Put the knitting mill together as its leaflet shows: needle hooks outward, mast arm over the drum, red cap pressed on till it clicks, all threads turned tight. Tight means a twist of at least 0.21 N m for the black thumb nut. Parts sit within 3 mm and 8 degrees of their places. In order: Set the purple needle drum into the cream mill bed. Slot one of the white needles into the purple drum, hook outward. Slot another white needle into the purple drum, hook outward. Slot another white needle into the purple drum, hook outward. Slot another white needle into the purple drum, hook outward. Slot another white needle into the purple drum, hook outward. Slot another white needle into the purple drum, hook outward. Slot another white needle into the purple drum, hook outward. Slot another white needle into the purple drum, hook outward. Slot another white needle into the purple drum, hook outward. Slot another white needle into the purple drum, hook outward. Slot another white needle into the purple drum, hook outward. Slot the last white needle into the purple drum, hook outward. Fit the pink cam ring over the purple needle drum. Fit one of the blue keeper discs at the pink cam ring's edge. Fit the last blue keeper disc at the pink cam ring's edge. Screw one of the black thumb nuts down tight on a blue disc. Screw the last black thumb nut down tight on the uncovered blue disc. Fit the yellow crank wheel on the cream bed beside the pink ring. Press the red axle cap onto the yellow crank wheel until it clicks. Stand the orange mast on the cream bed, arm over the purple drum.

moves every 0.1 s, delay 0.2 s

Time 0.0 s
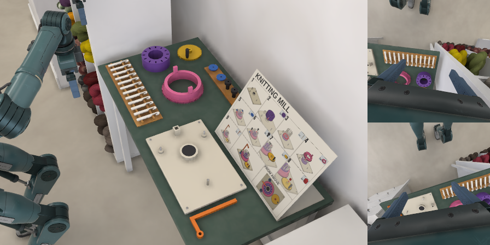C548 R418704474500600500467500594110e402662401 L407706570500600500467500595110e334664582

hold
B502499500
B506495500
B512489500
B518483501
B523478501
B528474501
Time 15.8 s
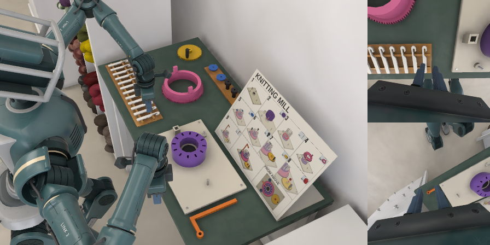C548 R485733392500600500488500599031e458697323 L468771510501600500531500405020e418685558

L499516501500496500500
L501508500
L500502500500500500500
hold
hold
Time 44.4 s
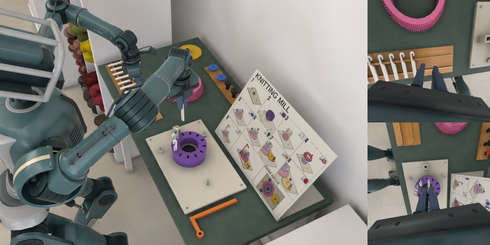C548 R501738480501600504587497549004e477665409 L457767536510599495525493404020e386702573

R500522500 L495520505501494504500e505501500
R500511500 L498511501
hold
hold
hold
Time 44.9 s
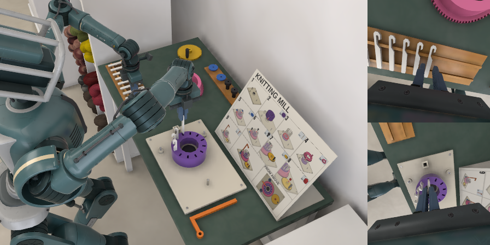C548 R501750479500600500590500544004e479670411 L452778541500600500543500410020e387703573

hold
R499501500500501500500 L500506500
R499504499500502501500 L500513500
R499506499 L500516501
R500507500e505507498 L500513501500500500480
R500507500 L499507500
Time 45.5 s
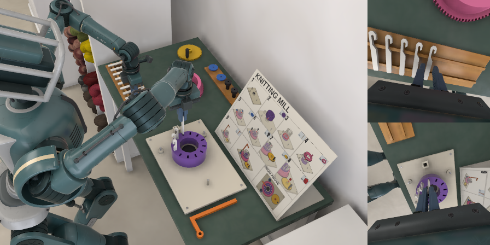C548 R501751479499600500591501542004e479670411 L452782541500600500542500409020e388704573

R500506500
R500503500 L500500500
hold
hold
hold
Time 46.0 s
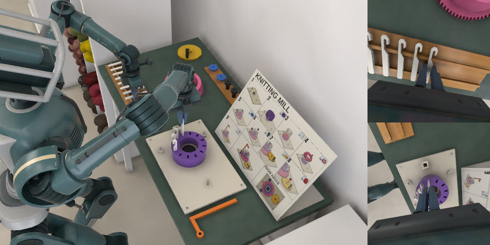C548 R501754479499600500591501542004e481672411 L452784541500600500542500409011e388705573

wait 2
R500509500 L500493500
R500518500 L501485499500501499500
R500522500e507513502 L503478497500503498500
R501518500500500500510e508515499 L506475493499506497500
R500511500e506511498 L511473488498511494500
L515473484497515492500
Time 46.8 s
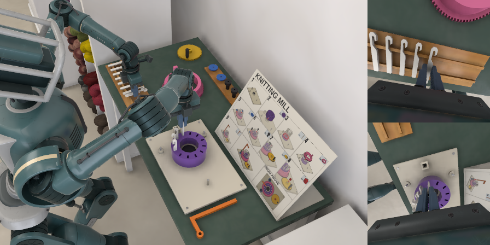C548 R501761479499600500591501542004e484677412 L453778540502600500540499408011e387703573

R500500500 L520477479496520489500
R500498500 L524482474495524487500e507493498
R500490500501499499500 L526484471495526486500
R500480501503496499500 L527483470495526486500
R500473502508485497500 L526483470494526485500
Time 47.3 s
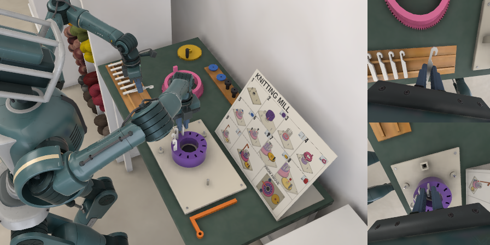C548 R501762479499600500591501542014e484678411 L461766531516598491511490401011e388701572

R499471503514473495503 L526483470494526485500
R498473505519464493500 L525483470494526485500
R497476506522460492500 L525483470495526485500
R497479505524458491500 L525483470495527485500
R495479505524457491500e512524456 L524483470495526486500
